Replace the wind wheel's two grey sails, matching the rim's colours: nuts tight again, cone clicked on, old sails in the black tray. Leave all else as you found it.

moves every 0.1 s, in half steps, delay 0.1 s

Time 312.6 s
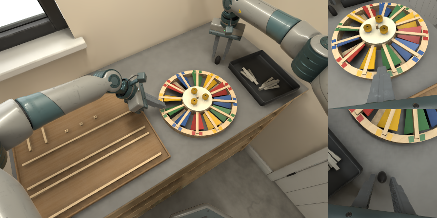C558 R559662419500600500408500538037e600592344 L494661353560579515524500403000e409577277

hold
hold
hold
R500498496500500500463
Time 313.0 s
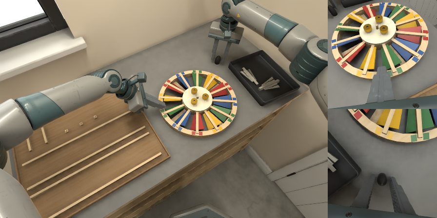C558 R559665419500600500408500538037e599593344 L494661353560579515524500403000e409577277

hold
hold
hold
R501494497
R503474497
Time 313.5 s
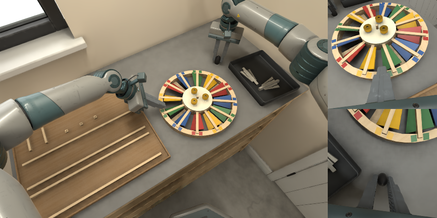C558 R559665419500600500408500538025e599593344 L494661353560579515524500403000e409577277

R501450497
R500430496
R495422489500496500500
R484430463499486498500
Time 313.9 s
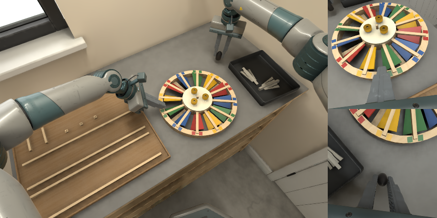C558 R559656419500600500408500538025e600590344 L494661353560579515524500403000e409577277

R467440434500474500500
R450464400500462500500
R439480378498454501500
R433494365497450499500
